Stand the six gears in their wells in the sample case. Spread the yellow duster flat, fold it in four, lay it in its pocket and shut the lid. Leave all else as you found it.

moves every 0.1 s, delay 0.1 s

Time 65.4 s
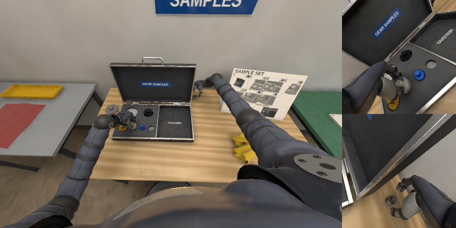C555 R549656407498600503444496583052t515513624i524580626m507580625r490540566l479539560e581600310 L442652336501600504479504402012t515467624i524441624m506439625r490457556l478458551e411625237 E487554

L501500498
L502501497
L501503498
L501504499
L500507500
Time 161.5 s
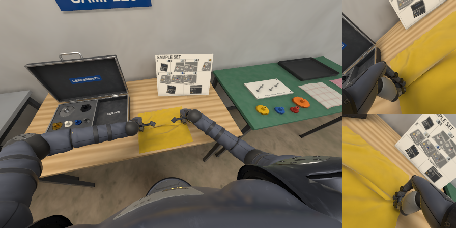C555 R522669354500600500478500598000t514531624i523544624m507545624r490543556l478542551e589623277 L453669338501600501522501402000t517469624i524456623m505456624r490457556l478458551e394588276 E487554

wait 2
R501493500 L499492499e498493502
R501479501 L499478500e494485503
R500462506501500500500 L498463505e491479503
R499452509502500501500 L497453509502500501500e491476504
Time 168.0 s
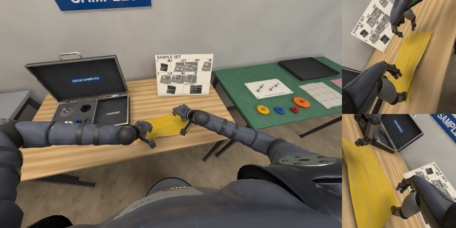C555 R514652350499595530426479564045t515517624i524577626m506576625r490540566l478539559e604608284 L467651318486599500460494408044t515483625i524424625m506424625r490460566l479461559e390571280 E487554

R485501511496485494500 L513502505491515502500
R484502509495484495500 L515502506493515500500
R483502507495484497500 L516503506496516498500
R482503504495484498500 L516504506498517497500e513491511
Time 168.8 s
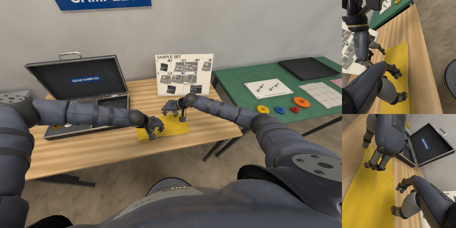C555 R498655355500599515402497520045t515517624i524577626m506576625r490540566l478539559e590598307 L481654323486599493420485442044t515483625i524424625m506424625r490460566l479461559e403562292 E487554

R482506499494483499500 L517506505501517494500
R482506499494483499500 L517506506502516494500e515499508
R482505499494484499500 L517505507502515494500e511505505
R484505499495485499500 L515505506501515494500e508513502
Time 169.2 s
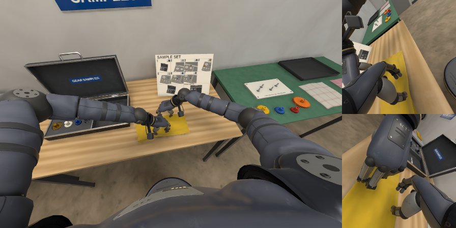C555 R491657355499600507400499498045t515517624i524577626m506576625r490540566l478539559e581598311 L488657326493600498408492461044t515483625i524424625m506424625r490460566l479461559e409561295 E487554

R487504499496488499500 L512504504501512495500e504518499
R491502499497492499500 L508503502501508497500e500516497
R495501499 L504502501501505498500e501509499
R499500500500499500500 Le499502499
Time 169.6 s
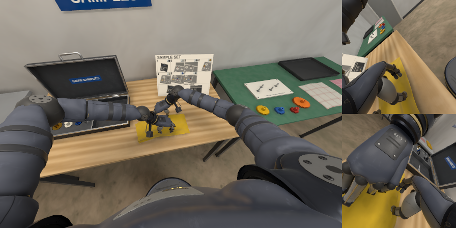C555 R486659354500600500402500480045t515517624i524577626m506576625r490540566l478539559e571598315 L494659328499600500403499477044t515483625i524424625m506424625r490460566l479461559e411567295 E487554

L501499500500500500500
hold
L500500499
hold
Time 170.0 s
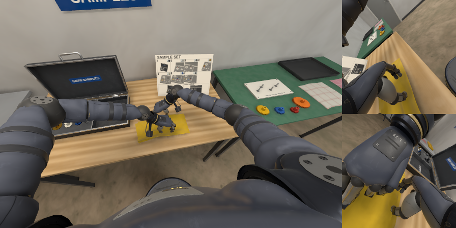C555 R485659354500600500402500479045t515517624i524577626m506576625r490540566l478539559e570598315 L495659328500600500402500479044t515483625i524424625m506424625r490460566l479461559e411568295 E487554

hold
Le494513494
Le489526488
Le490531486
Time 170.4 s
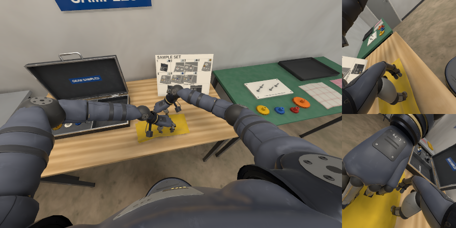C555 R485659354500600500402500479045t515517624i524577626m506576625r490540566l478539559e570598315 L495659328500600500402500479044t515483625i524424625m506424625r490460566l479461559e409573293 E487554

Le492531485
Le495531484
Le497531483
Le500531483
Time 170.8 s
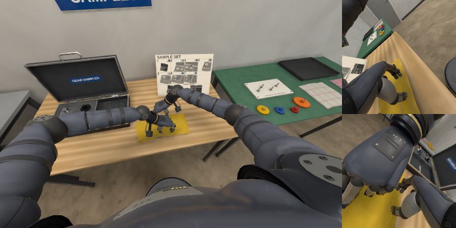C555 R485659354500600500402500479045t515517624i524577626m506576625r490540566l478539559e570598315 L495659328500600500402500479044t515483625i524424625m506424625r490460566l479461559e407583288 E487554

Le502531482
Le505531482
Le508530482
Le511529482
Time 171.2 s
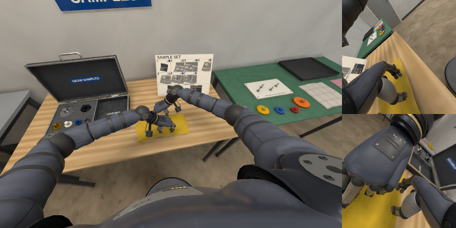C555 R485659354500600500402500479045t515517624i524577626m506576625r490540566l478539559e570598315 L495659328500600500402500479044t515483625i524424625m506424625r490460566l479461559e408600278 E487554

Le513529482
Le511521486
hold
hold
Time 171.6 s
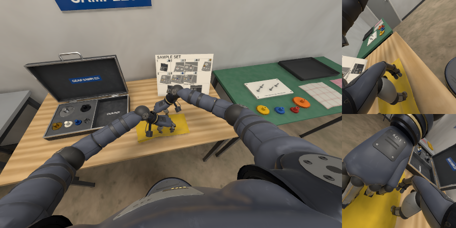C555 R485659354500600500402500479045t515517624i524577626m506576625r490540566l478539559e570598315 L495659328500600500402500479044t515483625i524424625m506424625r490460566l479461559e412608272 E487554

hold
L500500500
L500501500
R499509501 L497509502
R498520504 L495520504
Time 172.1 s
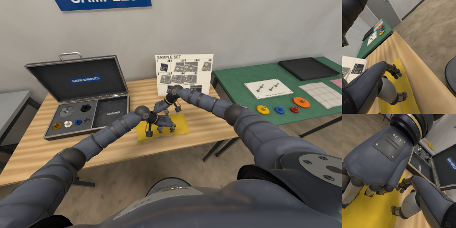C555 R485659354500600500402500479045t515517624i524577626m506576625r490540566l478539559e569598315 L494660328500600500402500479044t515483625i524424625m506424625r490460566l479461559e413609272 E487554

R498524504 L495524504
R498522503 L497522503
R500514501 L499514501
hold
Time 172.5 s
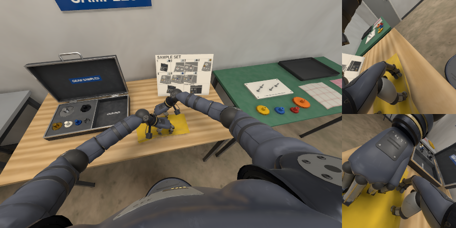C555 R484669356500600500402500479045t515516624i524576626m506576625r490540566l478539559e564601313 L493669330500600500402500479044t515483625i524424625m506424625r490460566l479461559e415611271 E487554

R501504500
Rt500501500 L499504500
R501504500t500502500i500497500m500498500 L499504500t500497499i500502500m500502500
Rt500505500i500495500m500496500 Lt500495499i500504500m500504500
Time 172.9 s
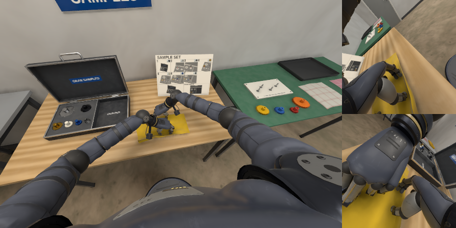C555 R484669356500600500402500479044t515517624i524576626m506576625r490540566l478539559e564601314 L493669330500600500402500479044t515483625i524424625m506424625r490460566l479461559e415611271 E487554

Ri500495500m500496500 Lt500495500m500504500
Rt500505500i500494500m500496500 Li500504500m500504500
Rt500505500i500494500m500496500 Lt500496500i500504500m500504500
Rt500505500i500494500m500496500 Li500504500m500504500
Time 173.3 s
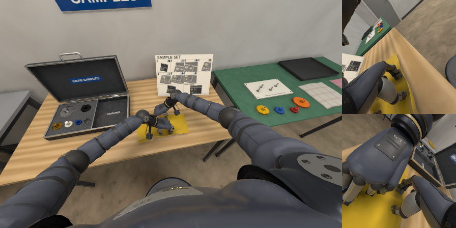C555 R484669356500600501402500479037t515519625i524571626m506571625r490540566l478539559e564601314 L493669330500600500402501479037t515480624i524428625m506428625r490460566l479461559e415611271 E487554

Rt500505500i500494500m500496501 Lt500495500i500504500m500504500
Rt500506500i500494500m500496501 Li500504500m500504500
Rt500506500i500493500m500495500 Lt501496500i500504500m500504500
Rt500506500i500493500m500494500 Lt501495500i500504500m500504500
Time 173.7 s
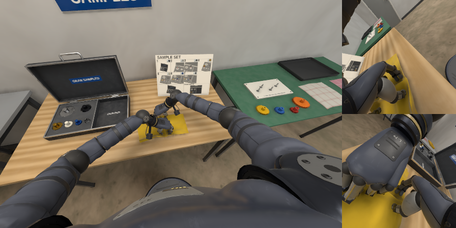C555 R484669356500600501402500479025t515525625i524563626m506565626r490540566l478539559e564601314 L493669330500600500402500479028t514476624i524433625m506434625r490460566l479461559e415611271 E487554

Rt500506500i500493500m500495500 Li500504500m500504500
Rt500506499i500493499m500495500 Lt500495500i500504500m500504500
Rt500507499i500492499m500495499 Lt500495500i500504500m500504500
Rt500506500i500493500m500495500 Lt500495500i500505500m500505500
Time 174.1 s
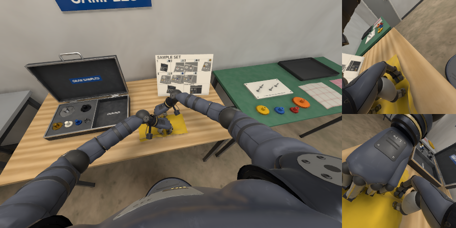C555 R484669356500600501402500479012t515530624i524555626m506558625r490540566l478539559e564601314 L493669330500600500402500479020t515472625i524437625m506438625r490460566l479461559e415611271 E487554

Ri500494500m500495500 Lt500495500i500505500m500505500
Rt500506500i499493498m500496500 Lt501494500i500505500m500505500
Rt500508499i499494498m500495500 Lt501494500i500505500m500505500
Rt500504499m500495500 Lt501493500i500505500m500505500
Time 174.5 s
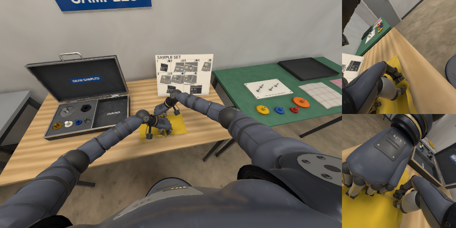C555 R484669356500600501402500479004t515533625i525551626m506553626r490540566l478539559e564601314 L493669330500600501402500479011t514469625i524443625m506444626r490460566l479461559e415611271 E487554

Ri499498500m500495500 Lt501498499i500505500m500506500
Rt501506498m500498499 Li500506500m500506500
Rt501515496i498494498m499495497r500500499l501500499 Li500506500m500501499
Rt502523492i497491496m499492495r500500497l501500497 Li499507498
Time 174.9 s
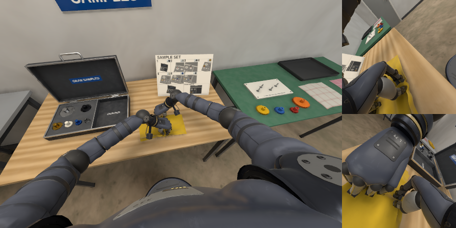C555 R484669356500600501402500479003t514533625i524550626m506551625r490540566l479539559e564601314 L493669330500600501402501479007t515470625i524448626m507447626r490460566l479461559e415611271 E487554

Rt503527490i496489495m499490494 Lt501489498i498504498m499505498r500500499
Rr500500497l501500497 Lt502481495i498505498m499509497r500500497l500500497
Rr500500497l501501497 Lt503475491i498507496m499512494
Lt503475491m499512494r500500497
